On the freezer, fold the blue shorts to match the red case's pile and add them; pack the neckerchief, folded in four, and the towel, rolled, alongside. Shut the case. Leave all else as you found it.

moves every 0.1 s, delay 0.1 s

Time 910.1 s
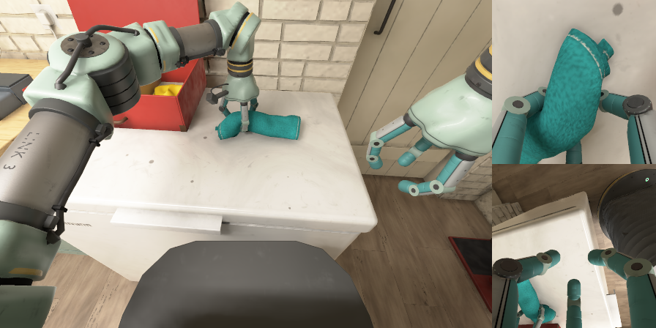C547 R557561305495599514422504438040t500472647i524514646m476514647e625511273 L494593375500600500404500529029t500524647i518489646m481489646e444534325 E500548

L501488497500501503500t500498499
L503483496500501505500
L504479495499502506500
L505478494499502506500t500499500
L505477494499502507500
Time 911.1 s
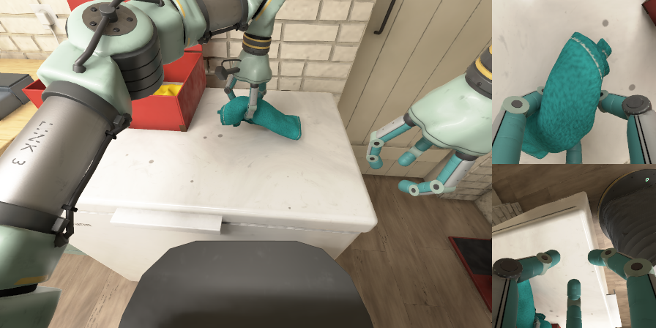C547 R557561305494599514422504438040t500472647i524514646m476514647e625511273 L497579372485599498407486533029t500524647i519489646m481489646e457525322 E500548

L507479490499505505500
L508479490499506505500
L508479489500506505500
L508479489500506505500
L508479488500505505500
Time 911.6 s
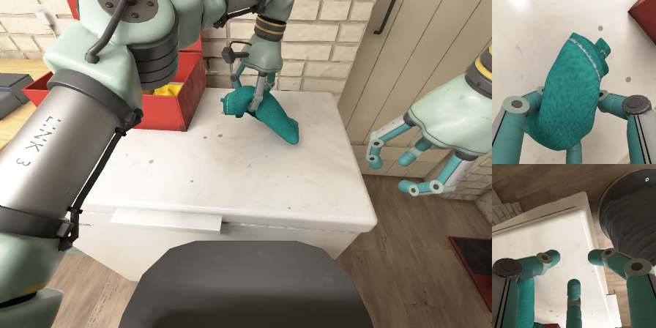C547 R557561305494599514422504438040t500472647i524514646m476514647e625511273 L500570369478597498411480541029t500524647i519489646m481489646e465519318 E500548

L507479488499505504500
L507479488499506504500
L506479488500506505500
L505479488500508505500
L505479488501509505500
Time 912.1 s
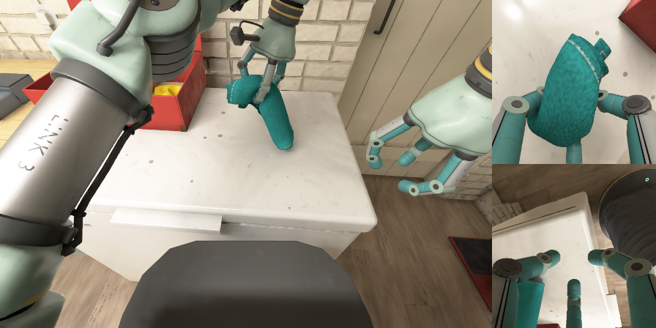C547 R557561305495599514422504438040t500472647i524514646m476514647e625511273 L504562365471596499416475548029t500524647i519489646m481489646e472514314 E500548

L504479488501511505500
L504479488501511506500
L504479487501511506500
L504478487501511506500
L503479487501512505500
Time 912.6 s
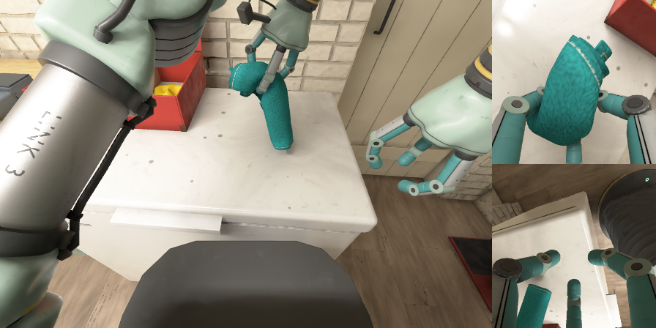C547 R557561305495599514422504438040t500472647i524514646m476514647e625511273 L506553361464593505426468559029t500524647i519489646m481489646e476508309 E500548

L503479487501512505500
L503480488500511505500
L502481488500510505500
L502483490500509504500
L500486491501507503500
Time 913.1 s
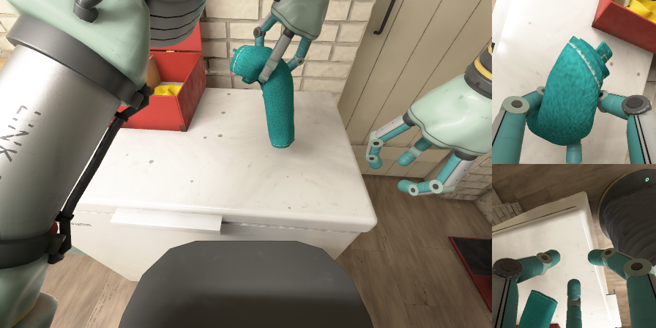C547 R557561305495599514422504438040t500472647i524514646m476514647e625511273 L508545357458590512439462570029t500524647i519489646m481489646e478502304 E500548

L499491494
hold
L498497498500501500500
hold
hold
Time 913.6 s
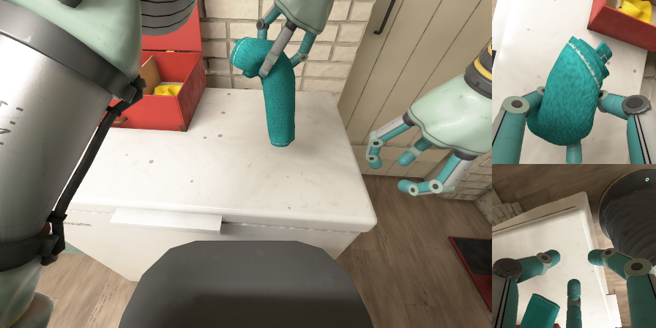C547 R557561305495599514422504438040t500472647i524514646m476514647e625511273 L508543355457589515444461573029t500523647i519489646m481489646e478499302 E500548

L499499498
hold
hold
hold
hold
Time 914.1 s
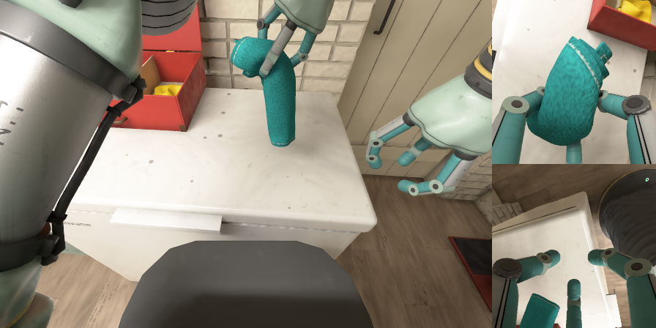C547 R557561305494599514422504438040t500472647i524514646m476514647e625511273 L508542355457589515444461573029t500523647i519489646m481489646e479499302 E500548

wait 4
R499498499 L498498498e502504504
R499494499e500495501 L498494498e502500503
R499486499e500488501 L498486498e502493503
R498477499e500480501 L498478499e504484501
R498470498e499474500 L498470498e506478499
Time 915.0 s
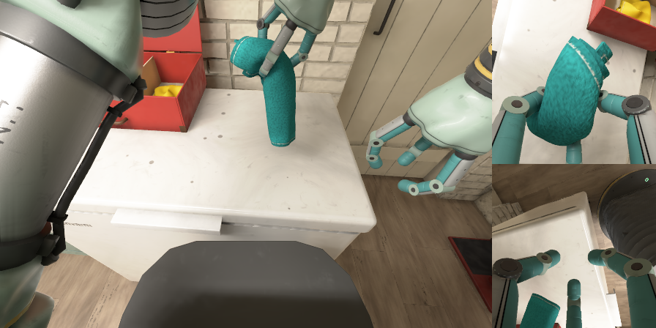C547 R557561305495599514422504438040t500472647i524514646m476514647e625511273 L508542355457589515444461573029t500523647i519489646m481489646e478500302 E500548

R499468498e500473500 L499468498e507476498
R499469499e500473500 L499468498e506476498
R499471499e500474501 L499471498e505477500
R499473499e500475501 L498474499e503477501
R499474499e500476502 L498475499e503477501
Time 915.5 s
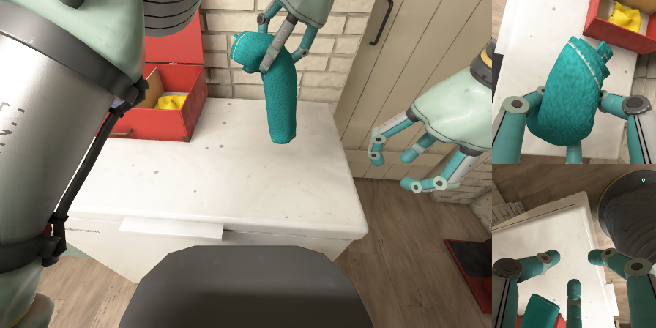C547 R557559305494599514421504438040t500472647i524514646m476514647e624510273 L508540355457589515444461573029t500523647i519489646m481489646e479499302 E500548

R499473499e500475501 L498474498e503477501
R499473499e500475501 L498473498e503477501
R499473499e500475501 L499473498e503477501
R499473499e500475501 L498473498e503477501
R499473499e500475501 L498474498e503478501
